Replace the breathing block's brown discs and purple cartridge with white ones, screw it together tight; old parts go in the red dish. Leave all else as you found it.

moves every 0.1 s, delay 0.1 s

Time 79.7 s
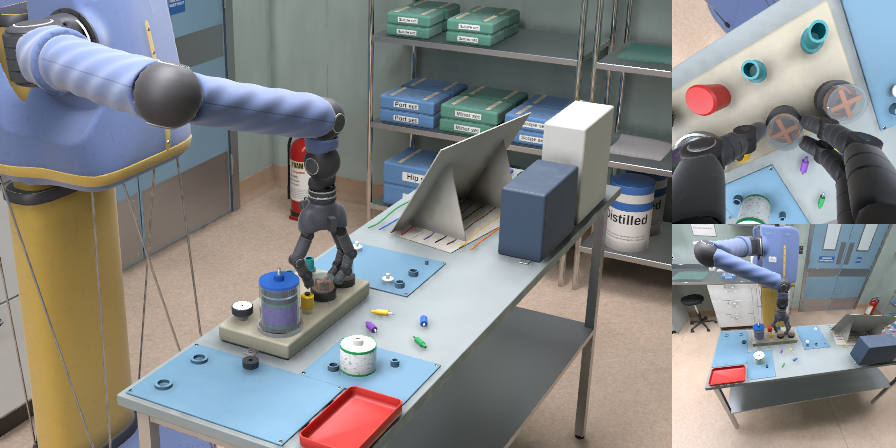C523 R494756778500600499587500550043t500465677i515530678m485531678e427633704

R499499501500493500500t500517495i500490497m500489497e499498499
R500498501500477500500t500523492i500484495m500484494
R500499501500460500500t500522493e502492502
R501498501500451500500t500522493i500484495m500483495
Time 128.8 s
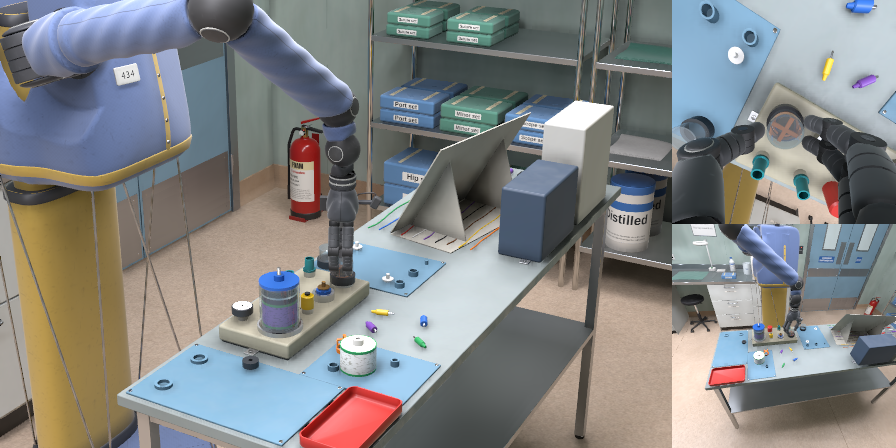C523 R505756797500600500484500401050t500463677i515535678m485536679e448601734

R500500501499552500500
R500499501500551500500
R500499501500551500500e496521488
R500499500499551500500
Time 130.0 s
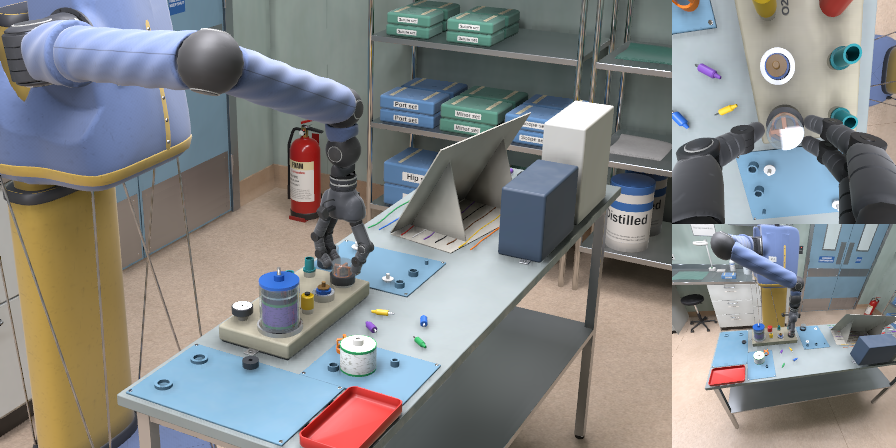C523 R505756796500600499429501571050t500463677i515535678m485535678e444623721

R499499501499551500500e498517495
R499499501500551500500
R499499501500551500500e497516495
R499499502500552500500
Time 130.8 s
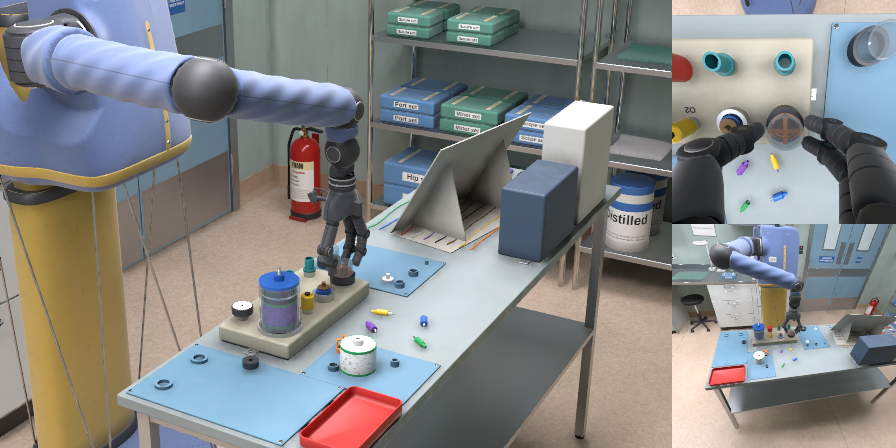C523 R505756797500600499563500578050t500463677i515535678m485535678e442634717

R499499502499525500500e500506499
R499499502500508500500
hold
hold
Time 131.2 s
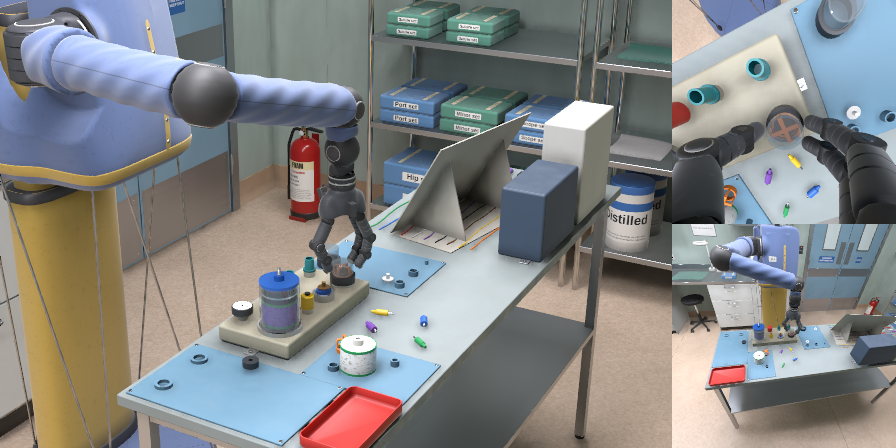C523 R504756797500600499584500554050t500463677i515535678m485535678e442637717

R500499501500498500500t500505500i500495500m500495500e500496500
R500499501500497500500e502490503
R500499502500497500500t500505500i500495500e503486504
R500498502500497500500t500501500i500494500m500495500e502488503
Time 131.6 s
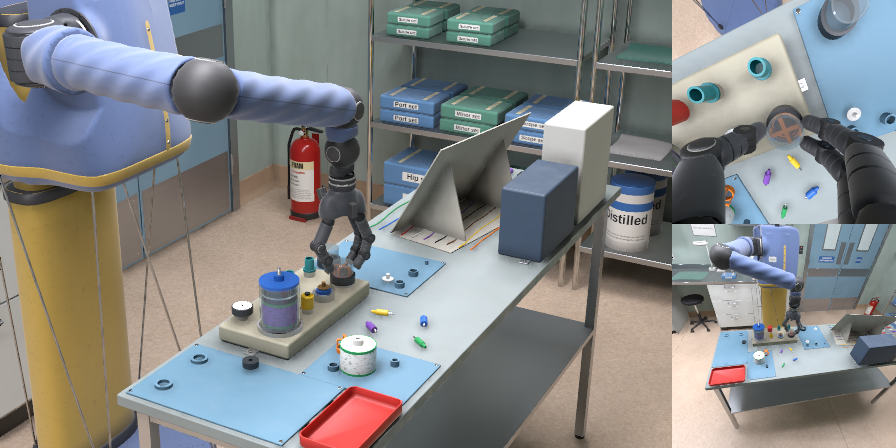C523 R505756797500600499583500557043t500466677i515532678m485532678e442635717

R500498501500497500500t500504499i500496499m500497499e501494502
R499499501500494500500t500513496i500491497m500492498e501498502
R499499501500478500500t500522493i500486495m500487496
R500498501500460500500t500523492i500484495m500485495
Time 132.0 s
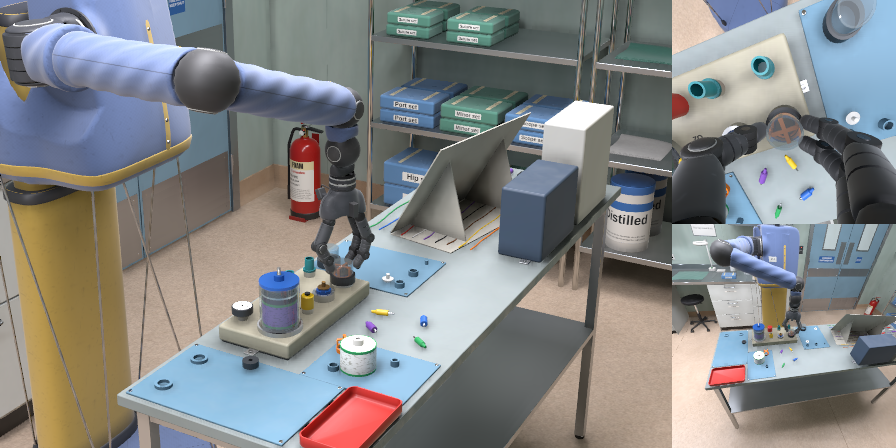C523 R505756797500600499578500563040t500467676i515530678m485530678e443631719

R500498501500450500500m500484496e502485504
R500498501500448500500
R500498501500450500500i500484495
R500498501500453500500
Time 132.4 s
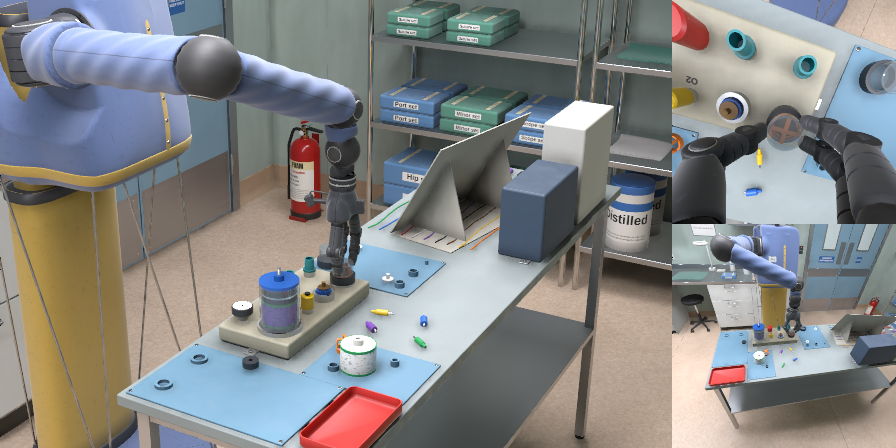C523 R505756796500600499518501598039t500469676i515530678m485530678e444625720

R500498502500454500500
R500498502500452500500
R500498502500450500500
R500498502500449500500
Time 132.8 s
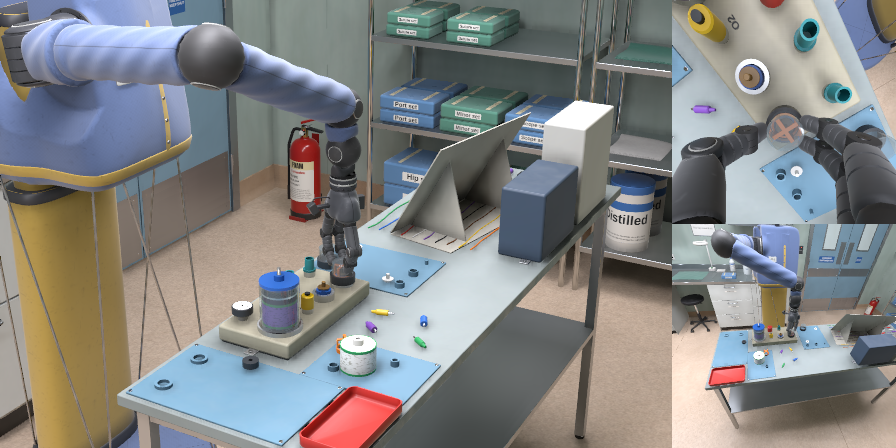C523 R505756796500600499452501588039t500469676i515530678m485530678e445621723

R500498502500448500500
R500498502500448500500e503485507
R500498502500449499500
R499498502500449500500e504483510
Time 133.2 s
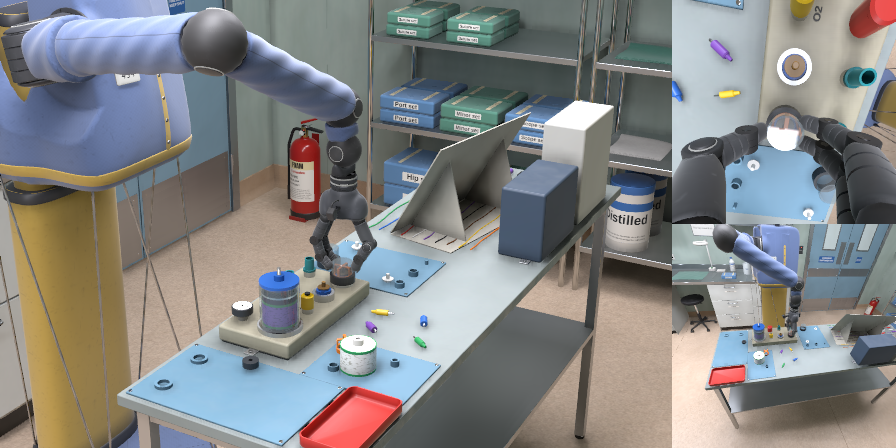C523 R505756797500600499405500532039t500469676i515530678m485530678e446615726

R499498502500449500500
R499498502500448500500e504482512
R499498502500448500500
R499498502500449500500e504482513
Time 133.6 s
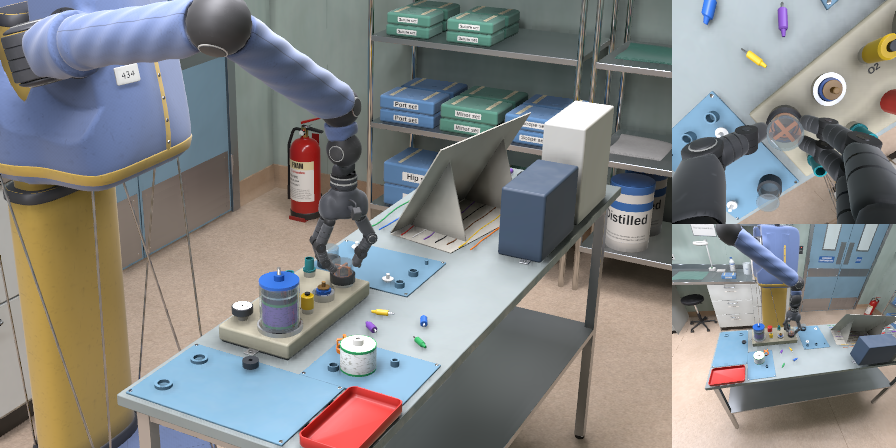C523 R505756797500600499408500460039t500468676i515530678m485530678e447607730

R498498502500449500500
R498498502500449500500
R498498502500448500500e503482513
R498498501501447500500
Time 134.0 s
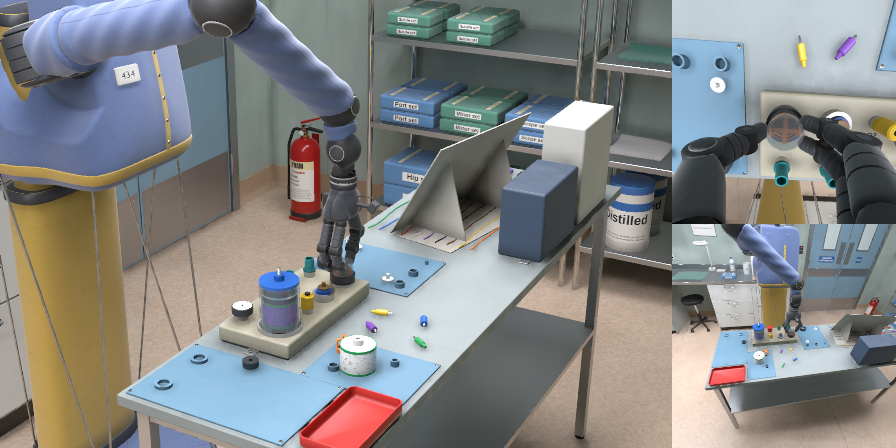C523 R505756797500600499459499409039t500468676i515530678m485530678e449599736

R498498501500446500500e504481517
R498498501500446500500
R498498501500446500500
R498498501500446500500e504483519
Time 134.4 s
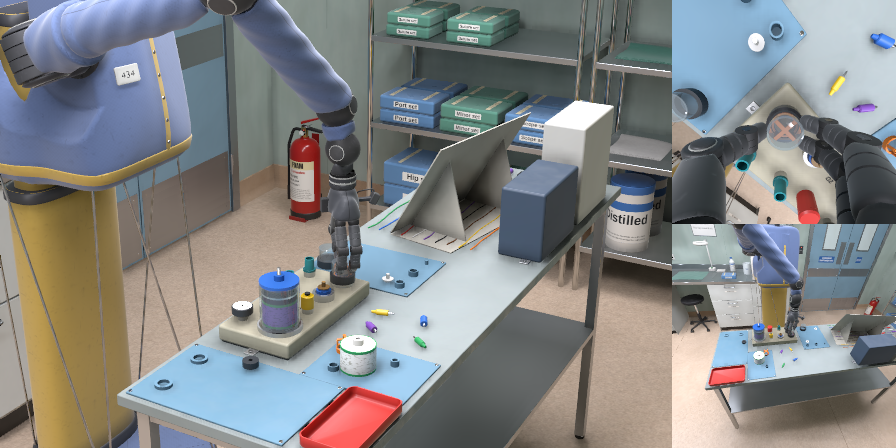C523 R505755797500600499534499406039t500469676i515530678m485530678e451591744

R498498500500459500500t500521493i500484496m500483495
hold
R499498500500496501500
hold
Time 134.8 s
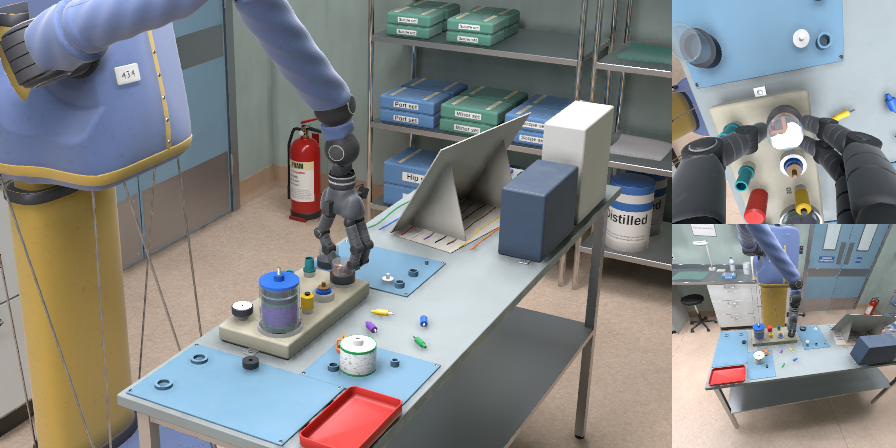C523 R505755797501600499573499431039t500469676i515530678m485530678e452585750

R499498501500500500500
hold
Rt500520494i500485496m500484495
R499498501500502500500t500510497i500493498m500492498
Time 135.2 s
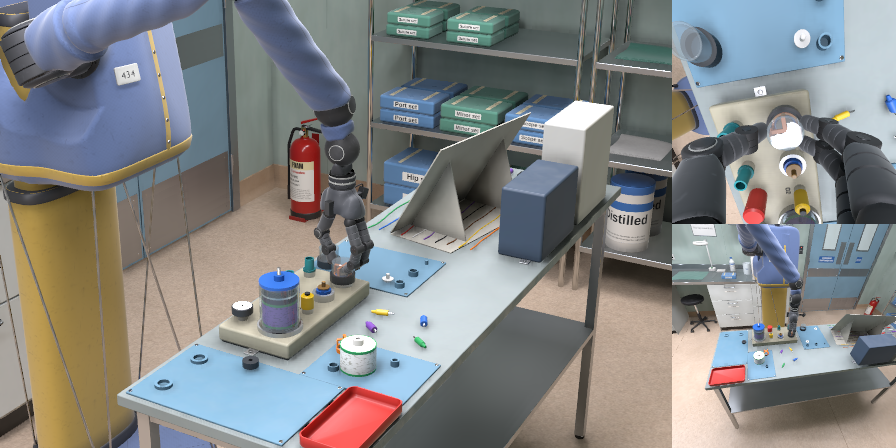C523 R505755797501600499573499432039t500469676i515530678m485530678e452585750

R499498501500503500500t500499500i500500501m500500501e498509489
R499498501500504500500t500498500i500502500m500501500e497513485
R499498500500504500500t500497500i500502500m500502500e497514485
R499499501500516501500t500497499i500503499m500503499e495527473
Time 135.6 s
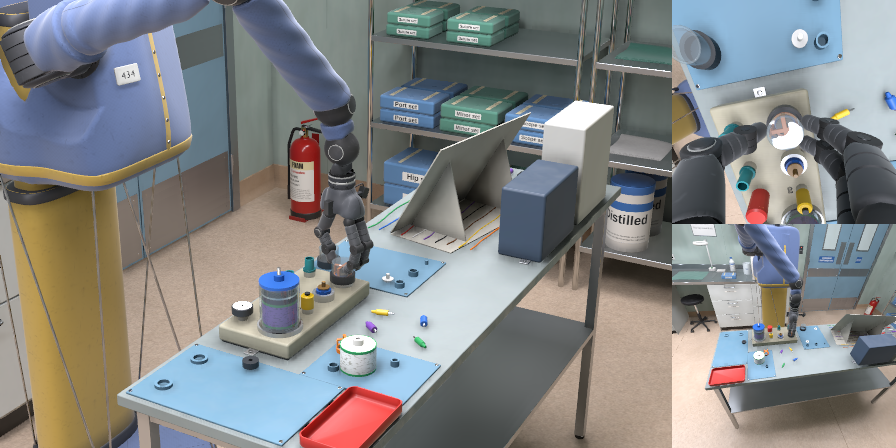C523 R505755797501600499571499429043t500466676i515532679m485532679e451587747

R500499502500535500500t500497500e494535467
R500500501500548500500t500499500i500502500
R501500501500551500500i500502500m500502500
R501499502500551500500t500499500
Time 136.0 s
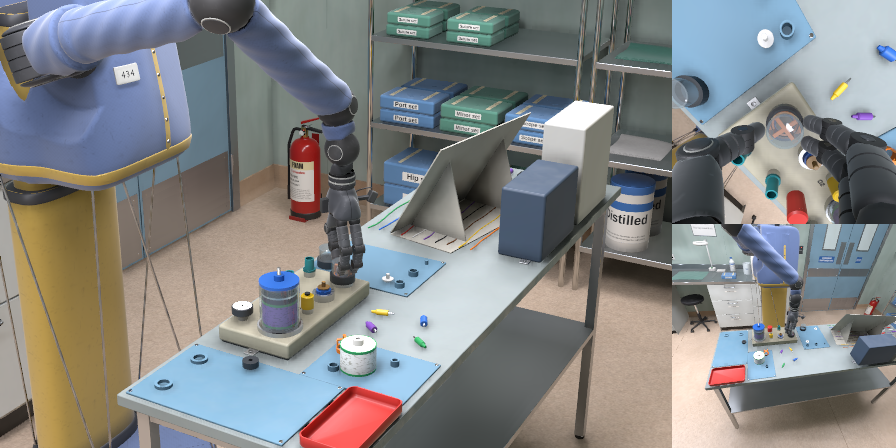C523 R505755797500600499528499404048t500464676i515534678m485535678e449598736

R501499503499552500500e498520488
R501499502499552500500
R500499502499551500500
R500499500500551500500e496520488
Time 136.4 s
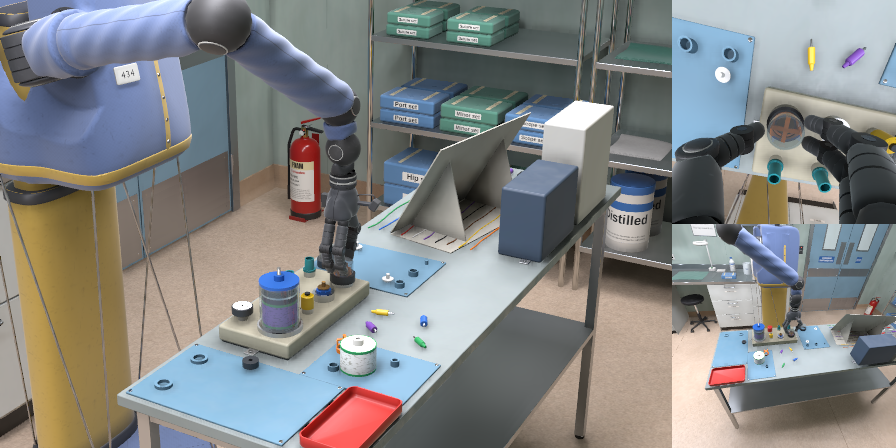C523 R505755797500600499455499411050t500463676i515536678m485535678e448606731

R500499500500552500500
R500499501500552500500
R500499502499552500500e498519492
R500499501499552500500
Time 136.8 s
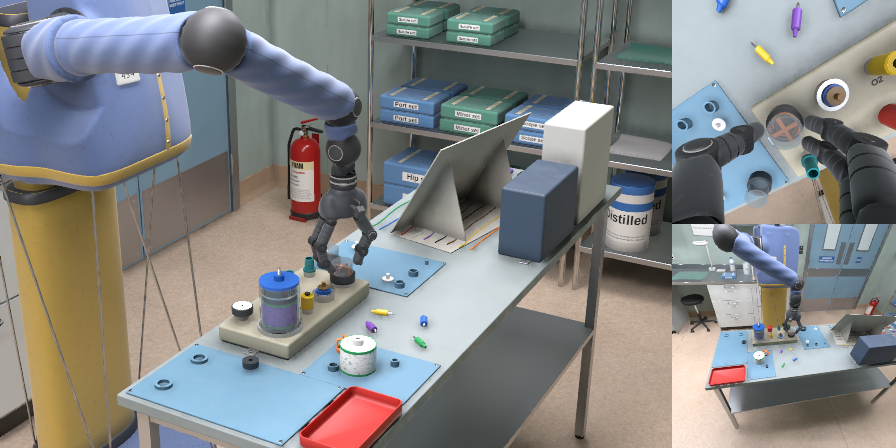C523 R505755797500600500406500465050t500463676i515536678m485535678e446614726

R500499502499551500500
R499499501500551500500e496518491
R499499501500551500500e497510494
R500499500500549500500e499505498
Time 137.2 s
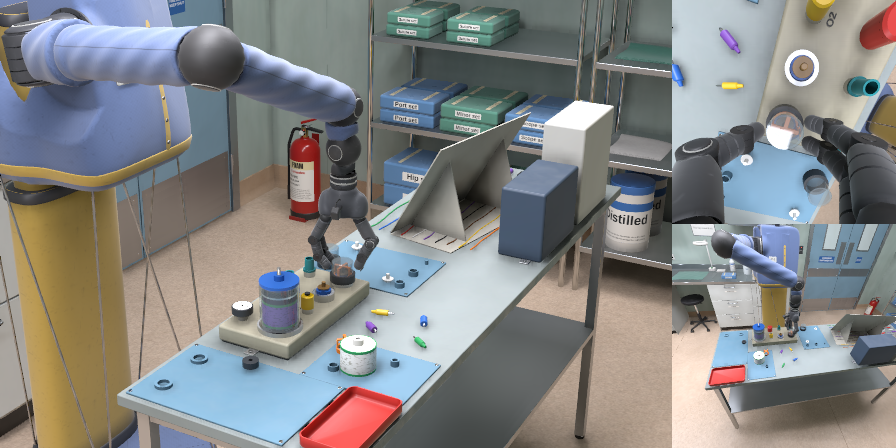C523 R505755797500600499407501537050t500463676i515536678m485535678e445621722

R500499501499547500500
R499499501499547500500
R498499501500549500500
R499499501500551500500e496516493
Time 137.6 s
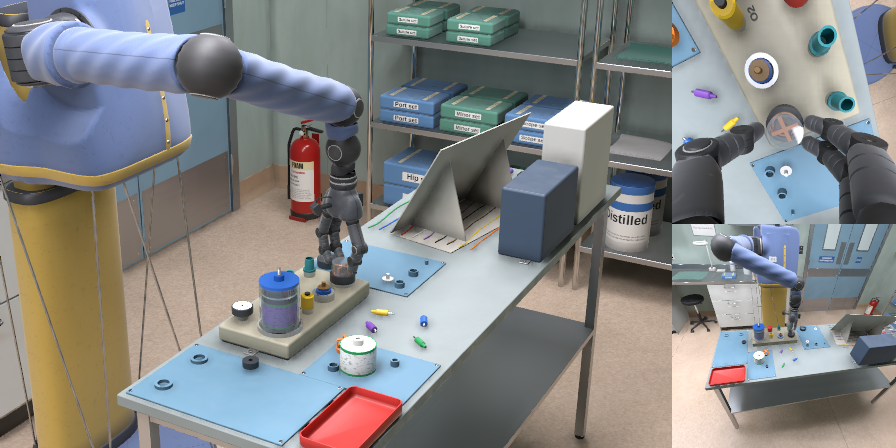C523 R505755797500600499452501588050t500463676i515536678m485535678e444625721

R499499501500552500500
R499499502499552500500
R499499502500552500500e498516497
R499499502500551500500
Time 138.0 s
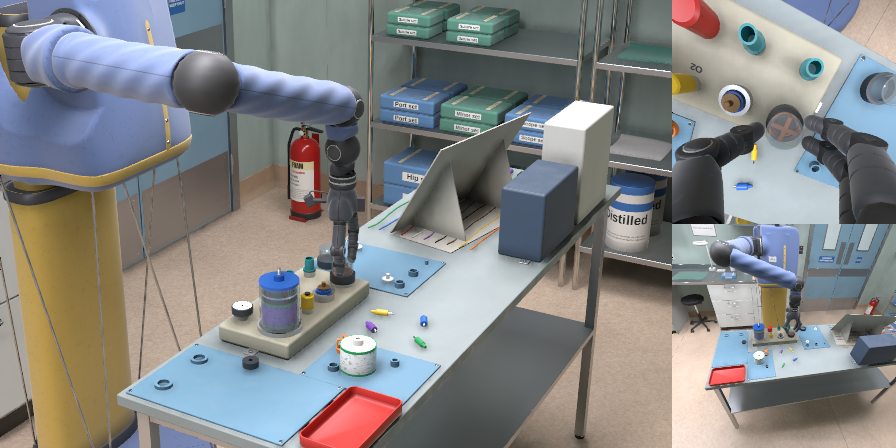C523 R505755797501600499525501597050t500463676i515536678m485535678e442632718

R500499501500550500500
R499499501500549500500
R499499502500534500500
Re500501500
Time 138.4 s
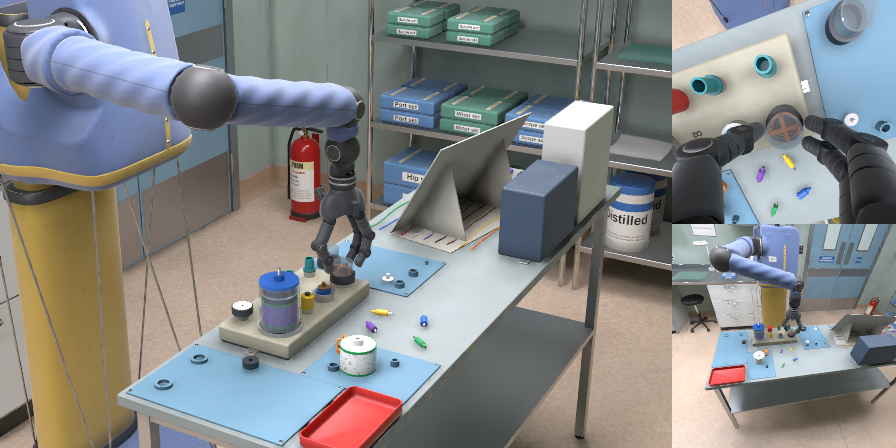C523 R505755797501600499582500558050t500463676i515536678m485535678e441638717

hold
R500499502499500500500
hold
R500498501500500500500
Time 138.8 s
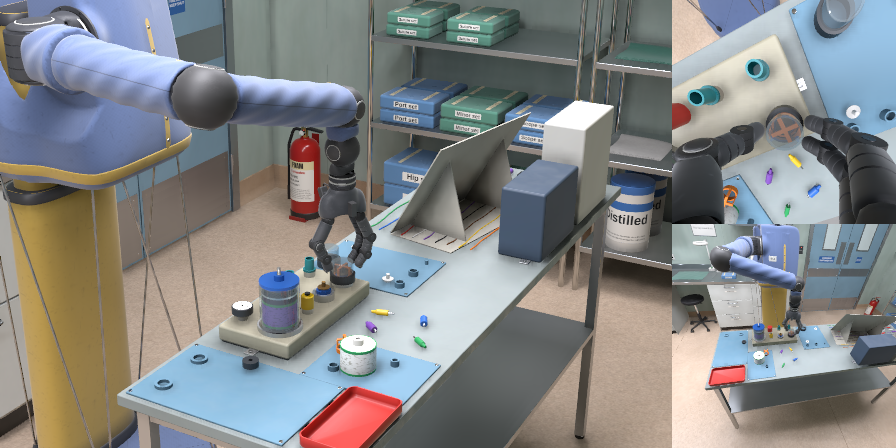C523 R505755797500600499585500553050t500463676i515536678m485535678e442638717

Rt500502500i500498500m500498500
R499499501500499500500t500504500i500495500m500496500
R499499502500498500500e501494502
R499499502500497500500t500504500i500495500m500496500e502491503
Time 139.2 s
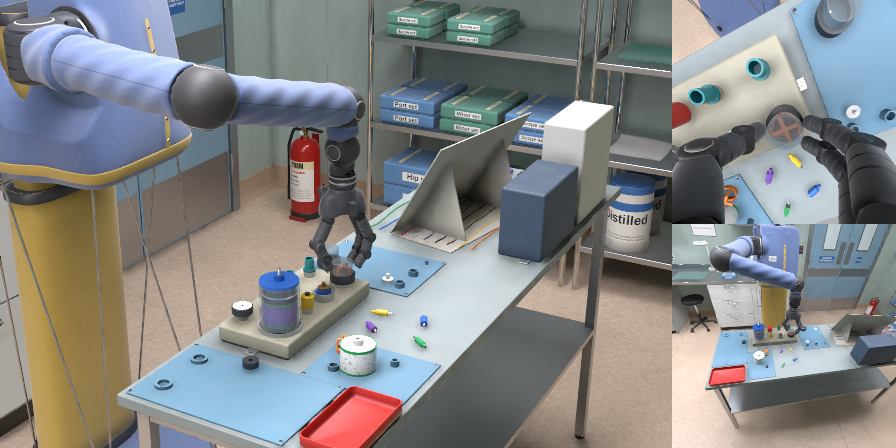C523 R505755797500600499584500554046t500465676i515533678m485533678e441638717

R500498501500497500500t500500501i500495500m500496500
R500498501500497500500t500501500i500499500m500499500
R499501501500495500500t500510497i500494498m500494498
R500499501500481500500t500518495i500488497m500488497
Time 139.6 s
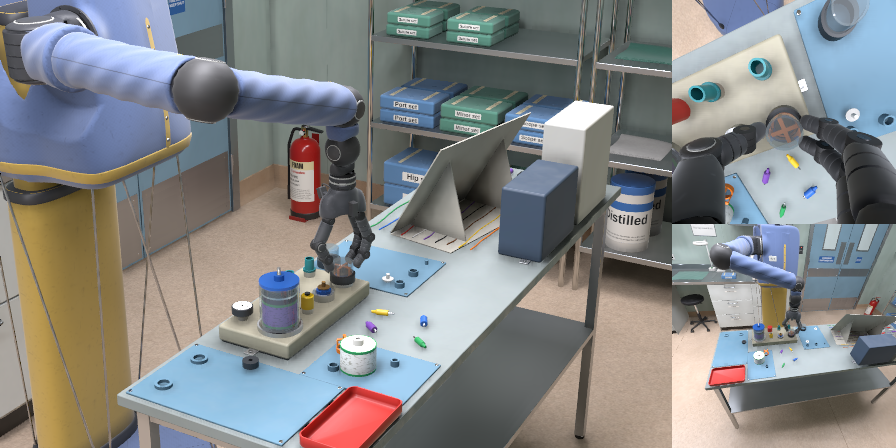C523 R505755797500600499582500558042t500466677i515530678m485531678e442635717

R500499501500463500500t500521493i500484495m500485496
R500498501500452500500e503486505
R500498501500449500500t500521493i500484495m500484496
R500498501500448500500
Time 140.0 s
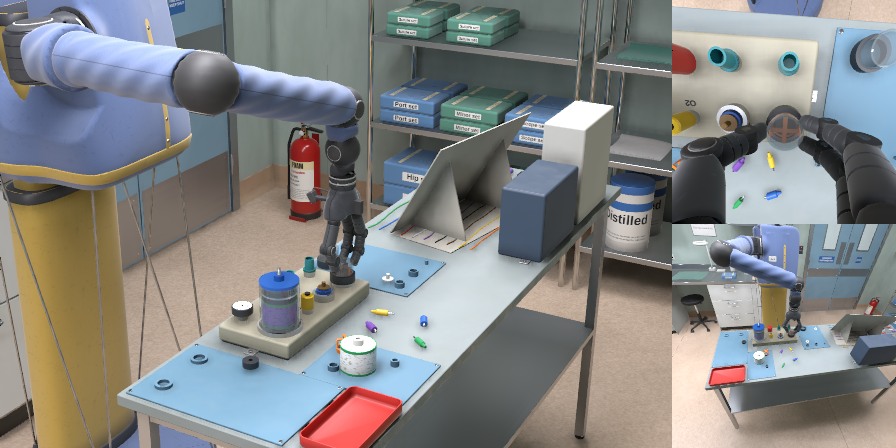C523 R505755797500600499541501591039t500468676i515529678m485530677e442632718

R500498501500448500500e502485504
R500498501500448500500
R500498502500449500500
R500498502500449500500e503484506
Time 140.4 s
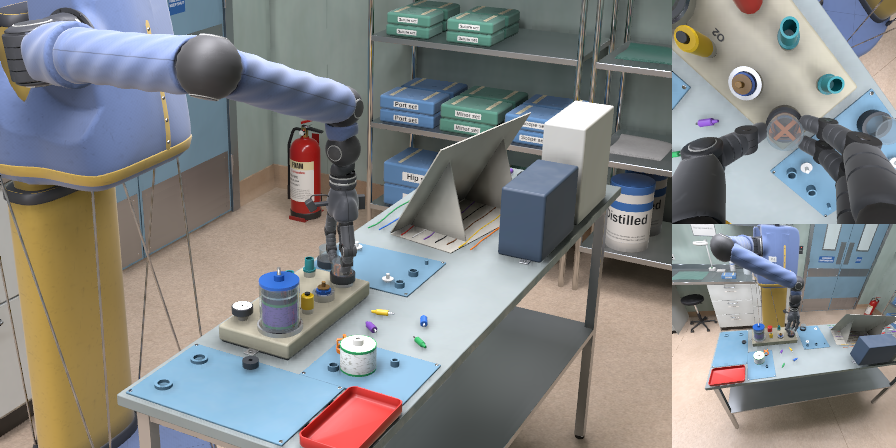C523 R505755797500600499468501595039t500469676i515529678m485530678e444625720

R500498502500448500500
R500498502500448500500e503482507
R500498502500449500500
R500498502500449500500
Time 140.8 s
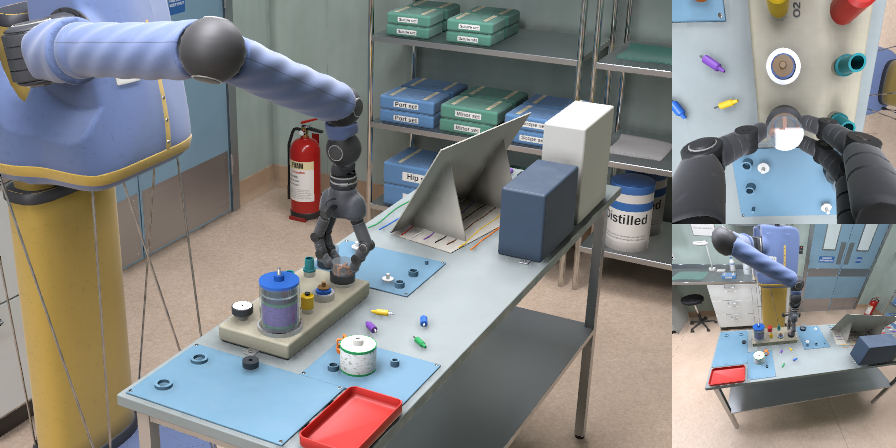C523 R505755797500600499413500549039t500468676i515529678m485530678e445618724

R500498502500448500500e504483510
R499498502500448500500
R499498502500448500500
R499498502500449500500e503483510
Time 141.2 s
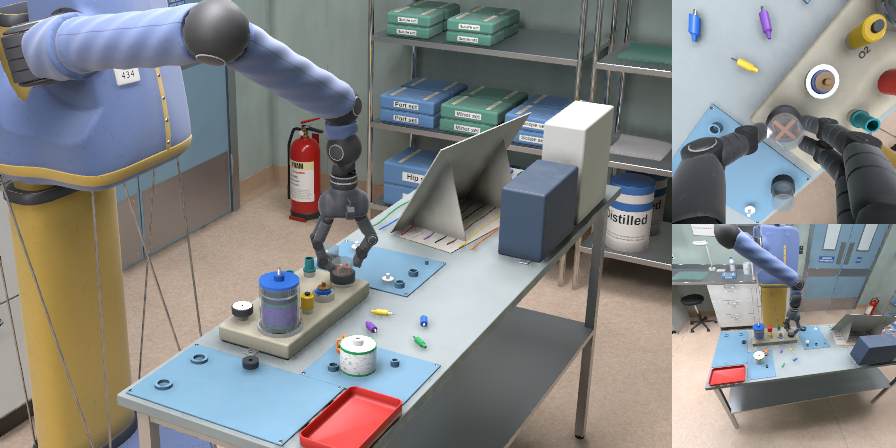C523 R505755797500600499403500477039t500468676i515529677m485530678e447610728

R499498502500449500500
R499498502500449500500e503482511
R499498502501448500500
R499498502501448500500e504483514
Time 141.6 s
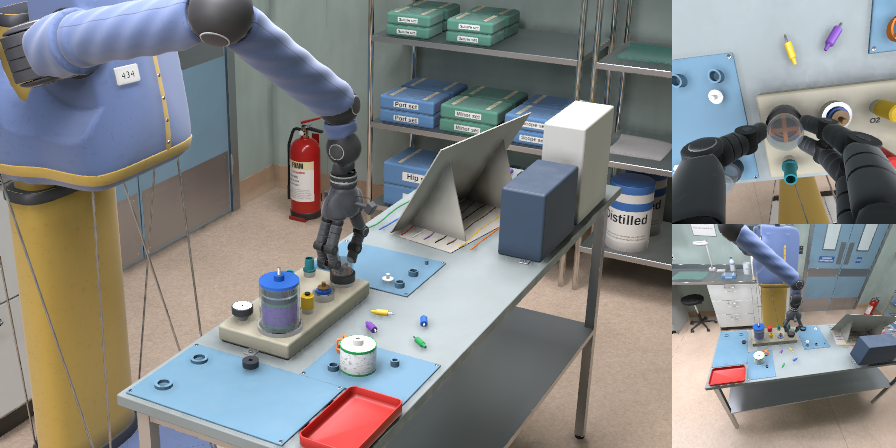C523 R505755797500600499444499417039t500469676i515529678m485530678e448603733

R499498502500449500500
R499498502500448500500
R499498501500447500500e504483516
R499498501501446500500
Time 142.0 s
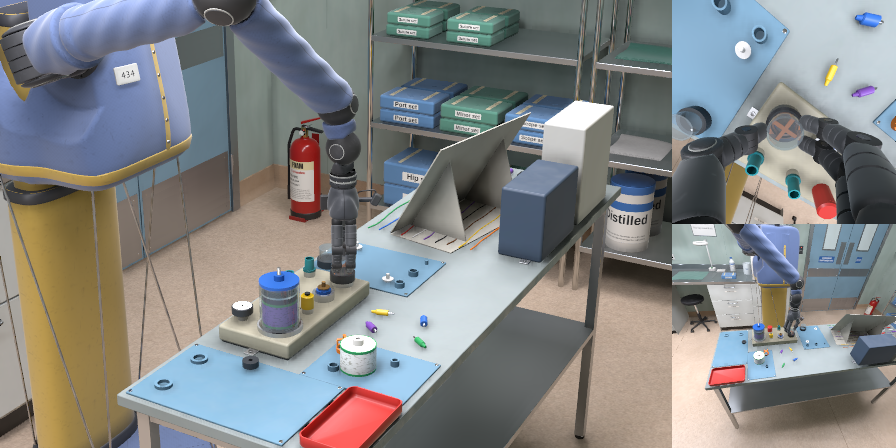C523 R505755797500600499515499401039t500469676i515529677m485530678e450595740

R499498501501446500500
R499497501500460500500
R499495501500481500500e500497502
R499495501e498504494
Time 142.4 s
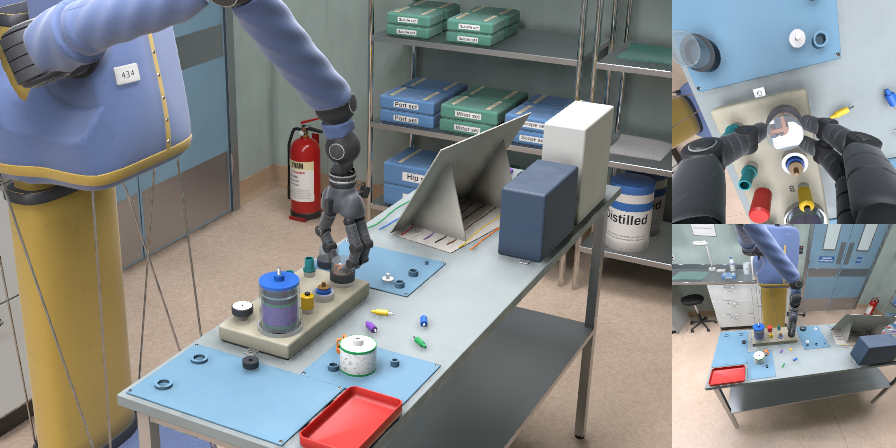C523 R505754797500600499572499430039t500469676i515529677m485530678e451588746

R499497501500500500500e498505494
hold
hold
R501496502
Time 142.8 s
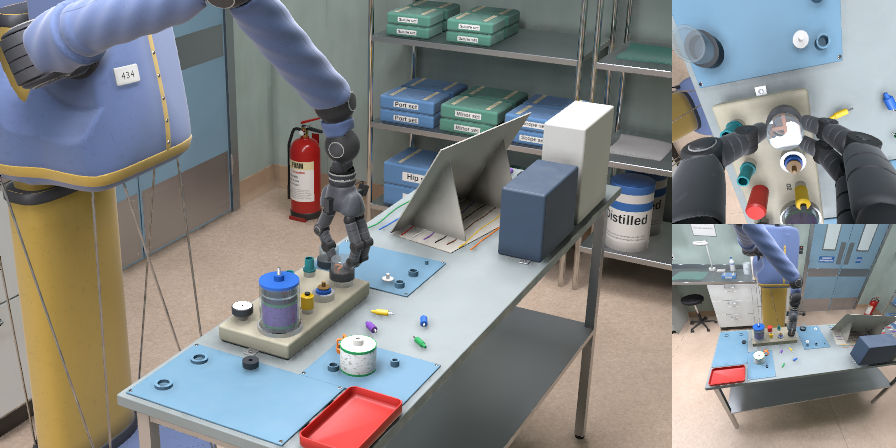C523 R505753797500600499572499431039t500469676i515529677m485530678e450588745

R500487502
R500476502500501500500
R500469503500508500500
R502468506500518500500
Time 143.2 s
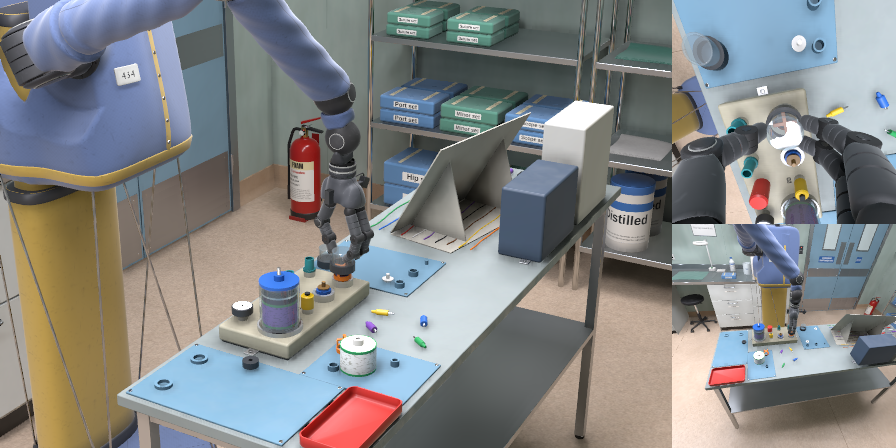C523 R505747797500600499571499430039t500469676i515529677m485530678e448585745

R505478514500530500500e497511487
R509490522500539500500e506527487
R510503525500544501500e514533495
R511509525499545500500
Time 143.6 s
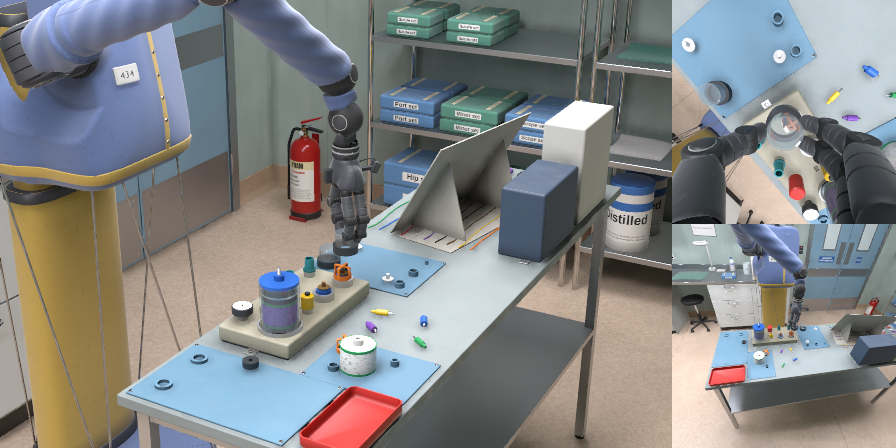C523 R507740803501600500533499406039t500469676i515529677m485530678e447586741

R509513525499545500500
R508515525499545500500
R507517522500545500500
R507519521500545499500e514534505
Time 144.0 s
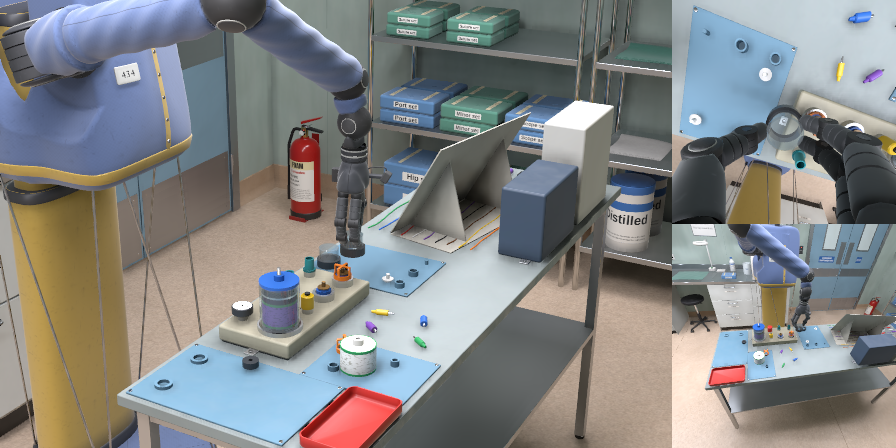C523 R511746813500600499469499405039t500469676i515529677m485530678e453599743

R507520520500544499500
R508520520499544499500
R507521518499545500500
R505522517500543500500
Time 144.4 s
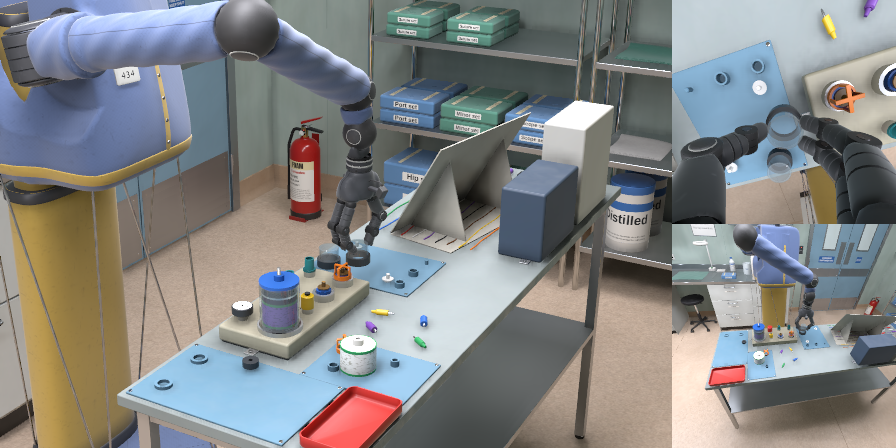C523 R514754821500600499418500443038t500469676i515529677m485530678e459613745

R503523513500533500500
R502522508500521499500
R501516505500510499500e504514504
R501510503e503507504
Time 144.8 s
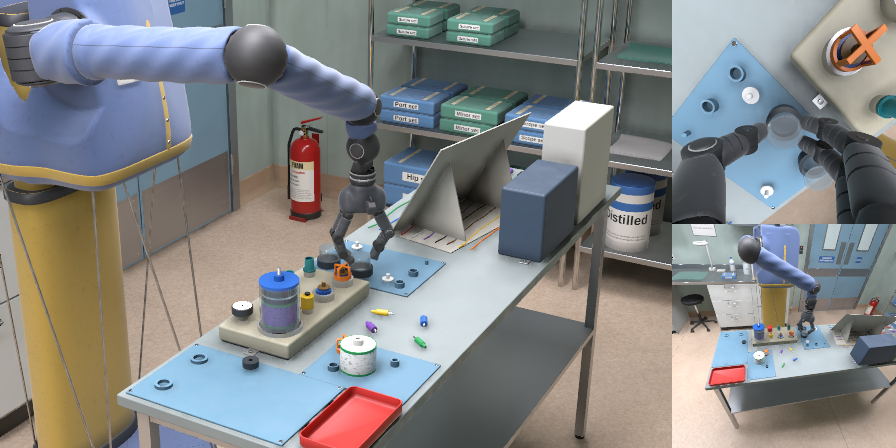C523 R516764825500600500402500481038t500469676i515529677m485530678e462626746

Re502503503
R499501501
hold
hold
R500499501
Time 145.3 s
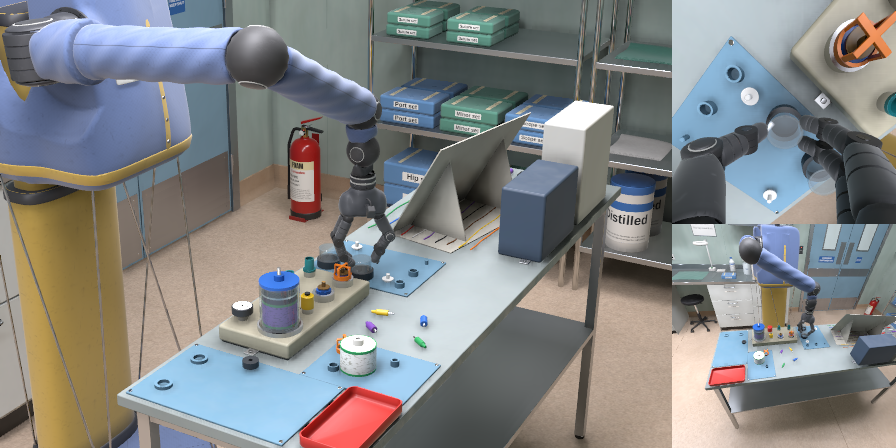C523 R516766825500600499402500482038t500468676i515529677m485529677e463627748

hold
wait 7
Rt500511497i500492498m500492498
Rt500501500i500499500m500499500
Rt500498500i500501500m500501500
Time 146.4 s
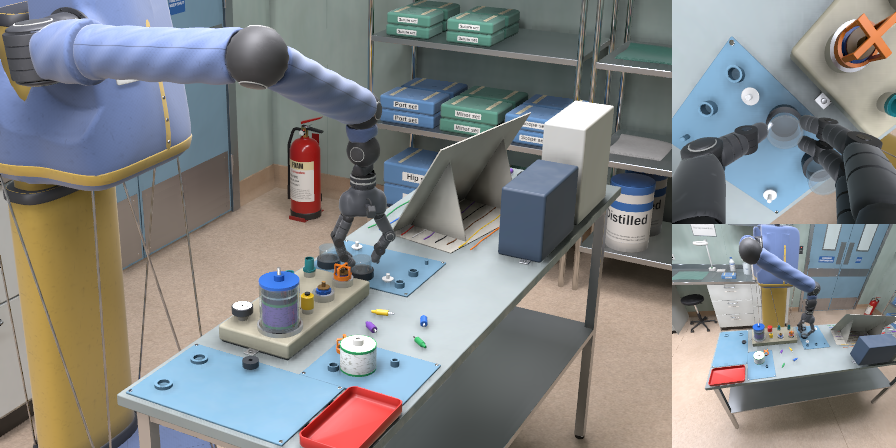C523 R516765825500600499402500482039t500468676i515529677m485530677e463627748

Rt500498500i500503500m500503500
Rt500497500i500504500m500504500
Rt500495500i500507500m500507500
Rt500495500
